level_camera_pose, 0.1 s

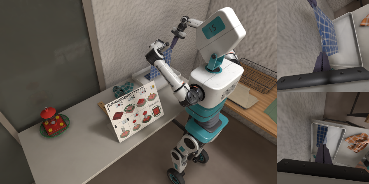R 307 832 1473, -32 95 -7, 62 15 -77, 2. L 127 846 1321, -10 80 59, 54 54 -65, 2. Base. Camera 1120, 0 69 72, 100 0 0
R577708618468595493562515423002 L532712580490580559554554435002 B500500500

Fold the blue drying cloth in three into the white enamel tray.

R578710617470595490562512423000 L533714579491581558554553435000
